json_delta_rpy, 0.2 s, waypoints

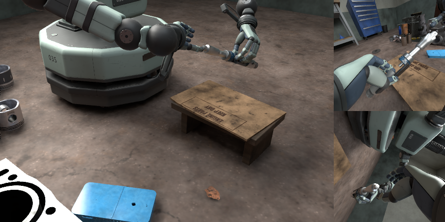R 493 -109 323, 29 86 -43, -90 39 19, 47, tips 13 9 105, 18 69 106, 3 69 105, -11 70 102. L 543 67 239, -13 -61 -78, -93 36 -13, 12, tips 13 -26 104, 18 -48 105, 3 -52 105, -10 -51 102. Camera 970 -806 624, -54 66 -53, 77 64 0

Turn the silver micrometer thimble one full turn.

{"right": {"position": {"x": 2.1, "y": 20.0, "z": -14.6}, "rotation": {"roll": 0.1, "pitch": -0.4, "yaw": -0.5}, "grip": 0.56, "thumb": {"thumb_x": 0.0, "thumb_y": 1.2, "thumb_z": 0.0}, "index": {"index_x": 0.0, "index_y": -1.2, "index_z": 0.0}, "ring": {"ring_x": 0.0, "ring_y": -2.1, "ring_z": 0.0}}, "left": {"position": {"x": 0.1, "y": 0.0, "z": 1.3}, "rotation": {"roll": -0.1, "pitch": 0.0, "yaw": 0.0}, "grip": 0.00, "thumb": {"thumb_x": 2.7, "thumb_y": -32.2, "thumb_z": -16.0}, "index": {"index_x": -2.3, "index_y": 20.8, "index_z": -10.2}, "middle": {"middle_x": 0.5, "middle_y": 9.9, "middle_z": -4.7}, "ring": {"ring_x": 0.0, "ring_y": 3.3, "ring_z": -1.2}}}
